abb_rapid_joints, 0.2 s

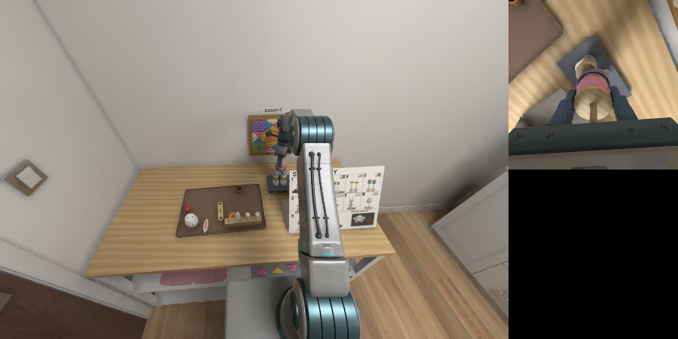R joints 4 51 0 70 0 59 -63, 698 -45 933, -1 0 -100, 86 -51 0, 49. Torso joints 547. Base. Camera 6 145 1562, 71 -5 -70, -7 -100 0
MoveAbsJ [4.0,51.4,0.0,69.6,-0.3,59.3,-63.2], vmax, fine, tool0;
g_MoveTo 49.3;
Set_torso [546.6];
Set_base [0.0,0.0,0.0];

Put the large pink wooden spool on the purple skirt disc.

MoveAbsJ [4.3,51.4,0.3,69.8,0.0,59.2,-63.6], vmax, fine, tool0;
g_MoveTo 64.3;
